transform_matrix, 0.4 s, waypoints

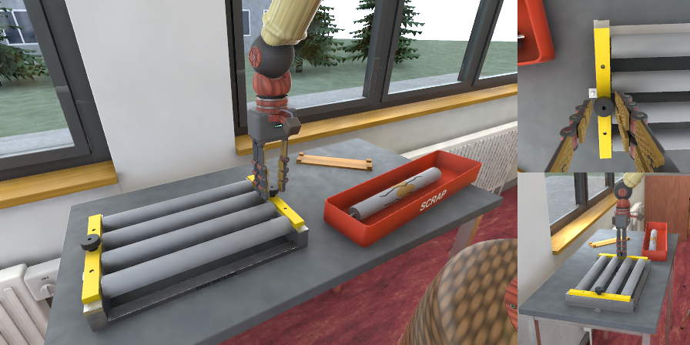R 543 -25 935, 1 0 -100, 24 97 0, 37. Camera 141 354 1254, 68 -57 -46, -66 -75 -3
matrix: -0.971 0.239 0.007 0.543 0.239 0.971 0.000 -0.025 -0.007 0.002 -1.000 0.935; gripper: 0.037

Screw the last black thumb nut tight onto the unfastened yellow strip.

matrix: -0.746 -0.666 0.007 0.543 -0.666 0.746 -0.001 -0.025 -0.004 -0.005 -1.000 0.936
